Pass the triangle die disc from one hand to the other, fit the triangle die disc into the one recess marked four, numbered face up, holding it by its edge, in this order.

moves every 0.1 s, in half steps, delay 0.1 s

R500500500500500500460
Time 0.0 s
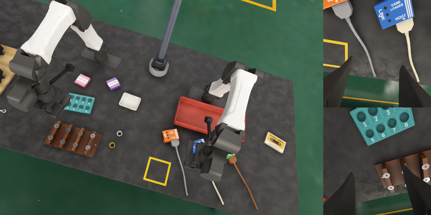C565 R426695337501600500594499466075 L566694288499600500595501468075

R507510486492498502460
R520524461481494505460
R530538436469490509481
R538544407459488509500
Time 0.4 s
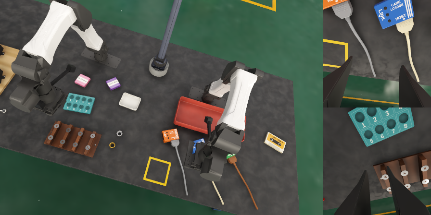C565 R429698336500600497595499469030 L566694288499600500595501468075

R536548389455490510500
R526550381455492508500
R516546390461494507500
R503542407
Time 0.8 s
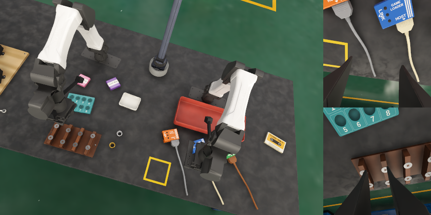C565 R435705324497598481597498476030 L566694288499600500595501468075

R496532431
R495520454488502501500
hold
hold
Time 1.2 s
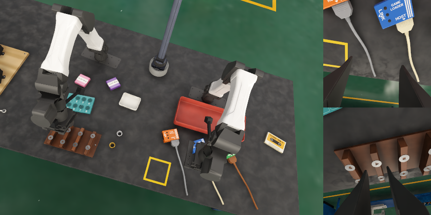C565 R434709316496597474597498477030 L566694288499600500595501468075

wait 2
R501502494
R500512492
R498522490
R495534487
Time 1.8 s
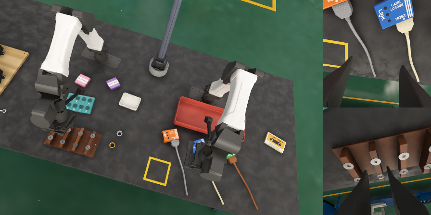C565 R434710315496596473597498477030 L566694288499600500595501468075

R494538485498504499500
R494536483
R494532483
R496526482494502499500
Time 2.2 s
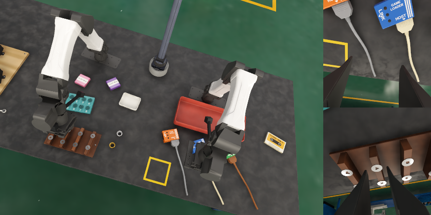C565 R433715315496597474597498476030 L566694288499600500595501468075

R498522484
hold
hold
hold
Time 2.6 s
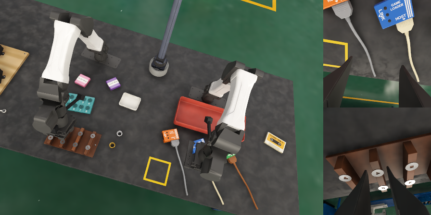C565 R433718313496596473597498476030 L566694288499600500595501468075

hold
hold
hold
R501504496500502498497
hold
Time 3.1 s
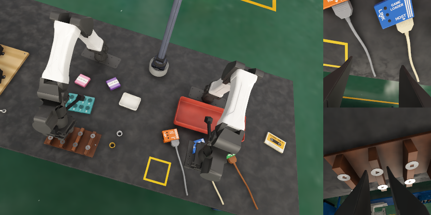C565 R433718313495596472597498476030 L566694288499600500595501468075

R503504497500502498497
hold
R503502495498502499497
hold
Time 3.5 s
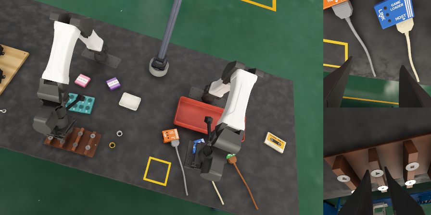C565 R433718313496596473597498476021 L566694288499600500595501468075

R501502496498502499497
hold
R501500496500502498497
hold
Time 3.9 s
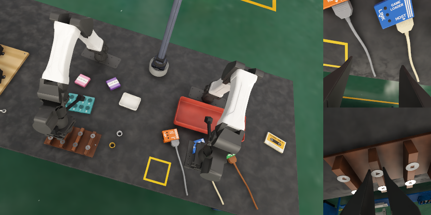C565 R433718313496596473597498475018 L566694288499600500595501468075

hold
hold
hold
R502482500 L482508492494500510460
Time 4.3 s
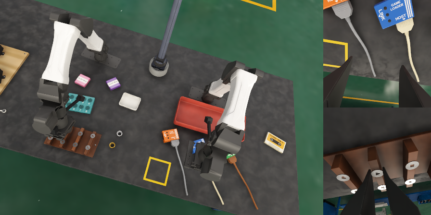C565 R433718312495596472597497475018 L566694288499600500595501468075

R501462498500502498500 L459518483486500520460
R512446489494506491500 L427526468476502536466
R528440479488510482500 L397530452465504551500
R555452465481516470500 L375526439458506565500
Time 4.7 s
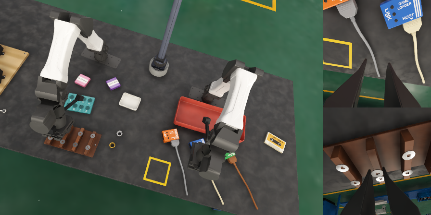C565 R433712310496595469597495475018 L561698288490599495594508466033

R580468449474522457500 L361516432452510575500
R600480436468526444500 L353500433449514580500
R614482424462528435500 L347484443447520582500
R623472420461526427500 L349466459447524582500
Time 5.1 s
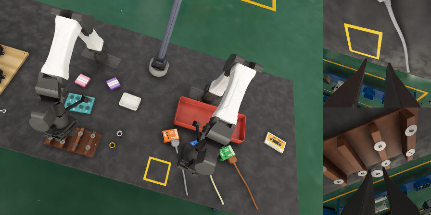C565 R444710305511591459591474467018 L544703283460589480586529458033

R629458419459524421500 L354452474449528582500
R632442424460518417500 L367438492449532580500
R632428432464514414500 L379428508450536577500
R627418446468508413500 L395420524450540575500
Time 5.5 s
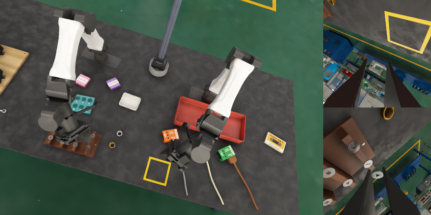C565 R461707297536576445572441465018 L527700284431566472567545440033

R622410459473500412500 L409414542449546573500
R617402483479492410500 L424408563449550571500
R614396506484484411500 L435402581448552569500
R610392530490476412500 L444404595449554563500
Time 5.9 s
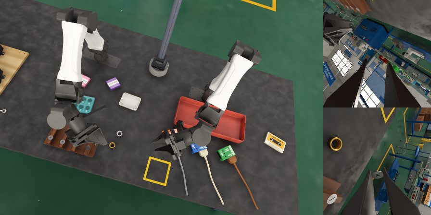C565 R478699295561553440544415470018 L517693293410537478539547421033

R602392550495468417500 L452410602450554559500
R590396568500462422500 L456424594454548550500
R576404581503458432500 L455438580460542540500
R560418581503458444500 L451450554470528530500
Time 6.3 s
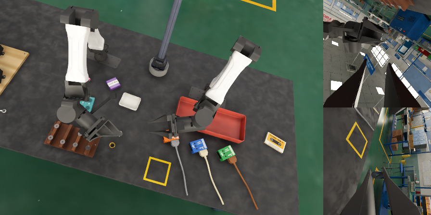C565 R491689303583528451515405472018 L511685308401513496509537408033

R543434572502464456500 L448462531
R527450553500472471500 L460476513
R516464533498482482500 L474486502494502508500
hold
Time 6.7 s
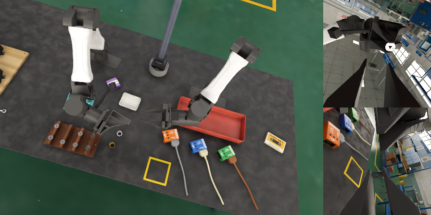C565 R497682312592514464502405470018 L505681312400506503499530405033

hold
hold
hold
L488500493489500498500
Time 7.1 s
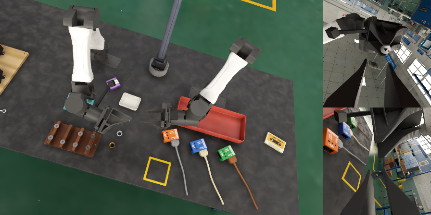C565 R497681312593512465501404471018 L504681312400505503499529404033

R501494504 L479508488481504496500
L470516484472506492500
L469526482467506489500
L470528484471506488500
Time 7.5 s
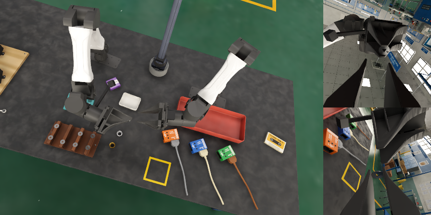C565 R497681312593512465501404471018 L501681311400507505496519402033

L471526488475504489500
L473522492
L478518495
L483512496
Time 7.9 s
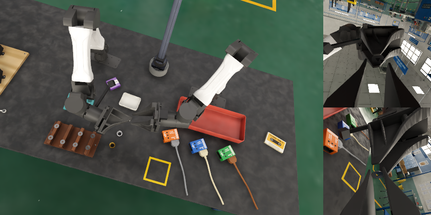C565 R497681312593512465501404471018 L496684310401511507494510401033

L487510497
hold
hold
hold
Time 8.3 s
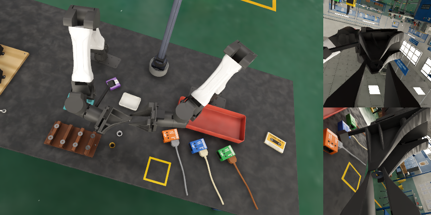C565 R497681312593512465501404471018 L495685310401512507494509401033

hold
L499498496498500500500
L500496498498502500500
L501494498499504502500
L502492500499506502500
hold
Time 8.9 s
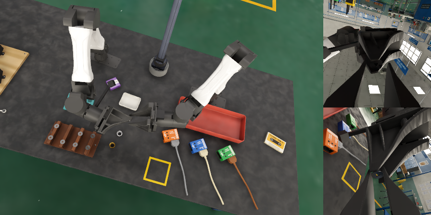C565 R497681312593512465501404471018 L495684309401511507494509401033

hold
hold
hold
hold
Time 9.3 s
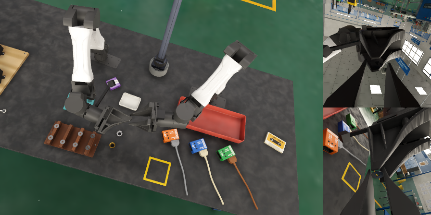C565 R497681312593512465501404471018 L495683309401511508493509401033

L499500502498502500495
hold
L499500502498502500495
L500500500
L500500500498502500495
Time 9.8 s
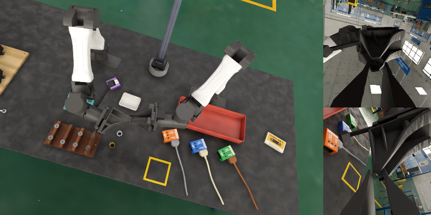C565 R497681312593512465501404471018 L495683309401511509492509401022

hold
L500500500498502500495
hold
L500500500498502500495
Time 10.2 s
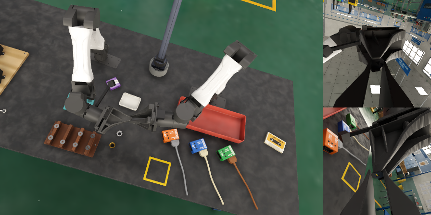C565 R497681312593512465501404471018 L495683309401511509492509401018

L500500500498502500504
hold
hold
R501494504500498498522
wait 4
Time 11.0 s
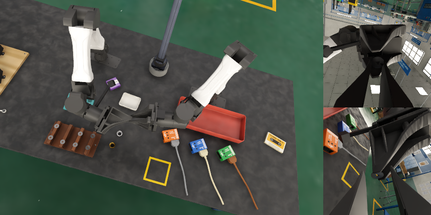C565 R497681312593511465501404471040 L495683309401511509492509401018

R501496504
R491496504
R473496506
R444492505498500500500
R406486503498506500500
R379480501496512501500 L488502501500500498500
R363476501494520501500 L467502499503500493500
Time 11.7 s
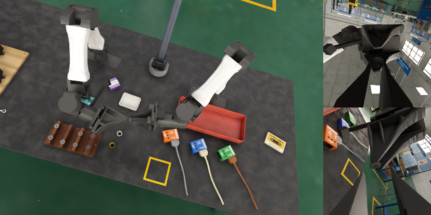C565 R487680311592511461500404473040 L495683310401511509492509401018

R359474502494526499500 L434506499507496486500
R356472500492530502500 L398514503511492477500
R359468502490534502500 L375526510513488468500
R358468506490536502500 L367538519516484461500
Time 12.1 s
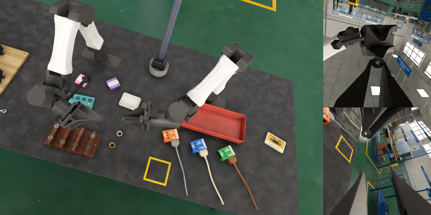C565 R465676310584510447497403476040 L484681311401513511490510401018

R356466515491536504500 L372552532514480456500
R358468525491536504500 L382562548513478450500
R363468530491534504500 L394570564508478447500
R376470533491532506500 L406576573503478444500
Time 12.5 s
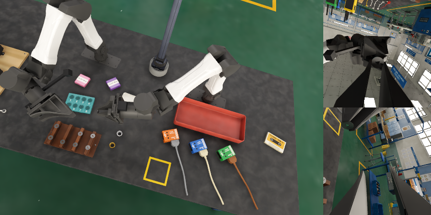C565 R442671311570509429494402482040 L461683317404527508495514401018

R399474532493526504500 L419584586499478443500
R426476527493520504500 L433590600495480442500
R454482521497512503500 L449596608488480441500
L468602612484482440500
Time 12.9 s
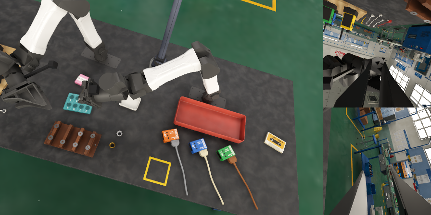C565 R425668315558508419494401486040 L444690333411545503502512401018

R492490508 L494610598482484441500
L522620569485486442500
L541618536490488449500
L547602510494488458500
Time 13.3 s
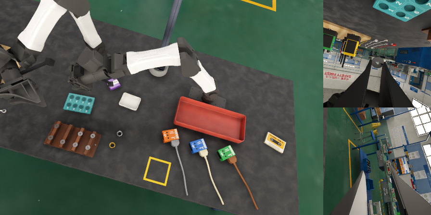C565 R423667316556508418494401486040 L438703349423564497507503400018

R503498503498498500500 L539572499497492470500
L524542498498494482500
hold
hold
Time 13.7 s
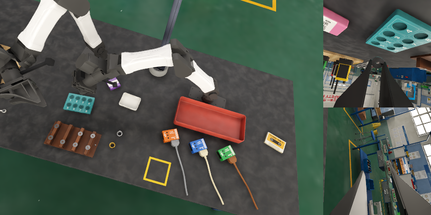C565 R423667316557508418494401486040 L443713350433574493510500401018

L505508497
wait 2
L506514492500498492500
L507522488499498488500
L513530485498500484500
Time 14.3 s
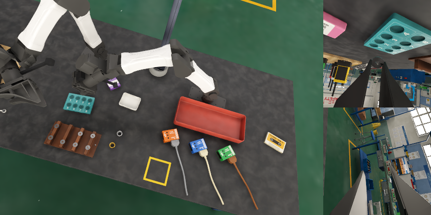C565 R423667316557508418494401486040 L443714349434575493511500401018

L519534483498500482500
L523536484497502480500
L523532484497502480500
L524528486498502482500
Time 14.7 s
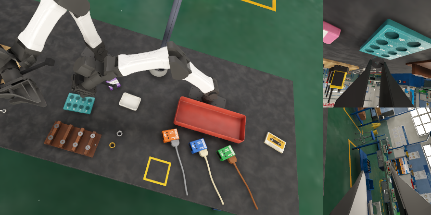C565 R423667316557508418494401486040 L444717347439579492511499401018

L524524488498502484500
L525520492
L522516497
hold
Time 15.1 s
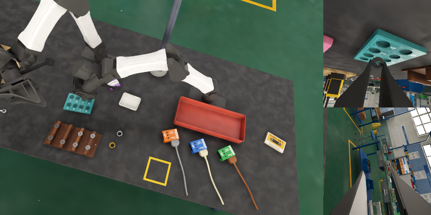C565 R423667316557508418494401486040 L446720346443582492511498401018

L512506497
hold
hold
hold
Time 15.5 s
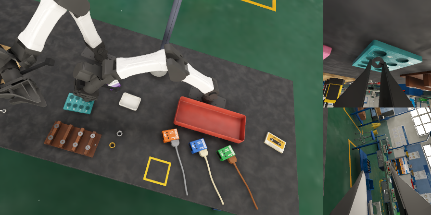C565 R423667316557508418494401486040 L448722346445583492511498401018

L501494498
hold
L503494497
L506494499
L508494498
L508496498
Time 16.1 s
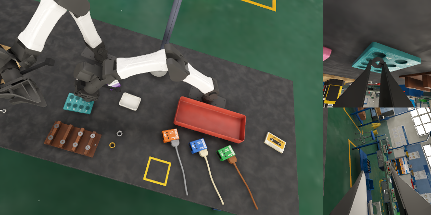C565 R423667316557508418494401486040 L449722346446584493511498401018

L507496496
L505496497
L503494497
L501494498
